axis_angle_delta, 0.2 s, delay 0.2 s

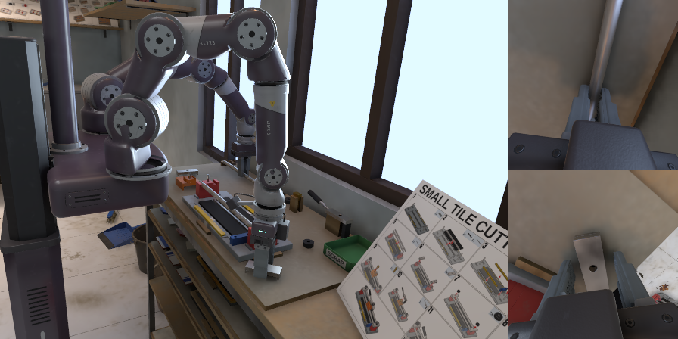R 301 -325 33, -1 0 -100, -72 -69 0, 52. L 569 271 34, 0 0 -100, 100 -1 0, 13. Base. Camera -117 -946 497, 49 82 -30, 86 -50 6

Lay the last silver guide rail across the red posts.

right position: 0.0 0.0 0.0
left position: -2.1 -3.4 4.2; rotation: 0.00 -1.00 -0.06 0.2; gripper: 0.0
base: 0.0 0.0 0.0
